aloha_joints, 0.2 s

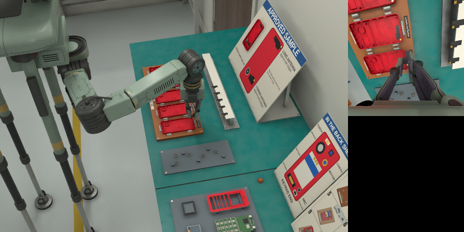R joints 84 100 -77 105 -75 98 -56, 637 -231 60, 1 5 -100, 98 -18 0, 12. Torso joints 550. Base. Camera 423 -1399 1203, 9 71 -70, 98 -17 -5
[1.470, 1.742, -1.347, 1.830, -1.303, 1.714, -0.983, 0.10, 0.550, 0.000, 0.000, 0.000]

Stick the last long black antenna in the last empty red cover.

[1.507, 1.756, -1.376, 1.848, -1.334, 1.701, -1.169, 0.06, 0.549, 0.000, 0.000, 0.000]
